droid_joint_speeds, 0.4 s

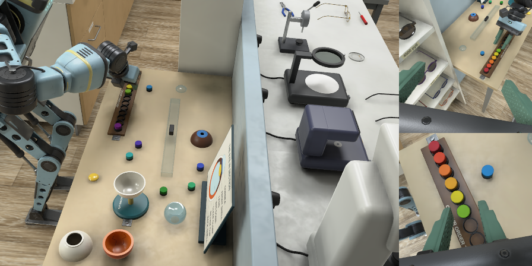R joints 128 66 -106 124 -79 52 -21, 449 -198 919, 14 51 -85, 96 -28 0, 36. L joints 106 46 -26 131 -85 89 7, 411 140 1201, 46 -67 -58, -89 -38 -27, 110. Torso joints 385. Base. Camera 636 -1373 1781, 4 74 -67, 100 1 7

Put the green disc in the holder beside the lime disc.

[0.09, 0.22, 0.02, 0.08, -0.36, 0.04, 0.74, 0.67, 0.00, 0.00, 0.00, 0.00, 0.00, 0.00, 0.00, 0.00, 0.000, 0.000, 0.000, 0.000]
